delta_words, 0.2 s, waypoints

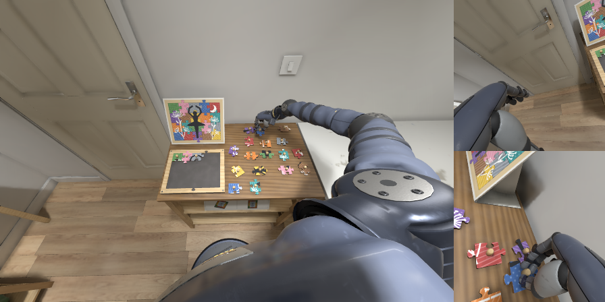R 187 632 611, 0 100 1, -73 0 68, 7, tips 16 35 125, 23 57 125, 6 57 126, -10 40 65, -22 39 58. L -451 312 42, 0 100 0, 44 0 -90, 96, tips 15 12 123, 21 -106 124, 4 -106 125, -13 -107 122, -28 -104 102. Base. Head -26 54. Camera 698, 0 81 59, 100 0 0

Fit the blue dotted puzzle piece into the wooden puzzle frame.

R left 46 up 5 near 33 ccw 1 close 3t500502500i500500500m500498500r500501501l500500500 L left 1 B500500500
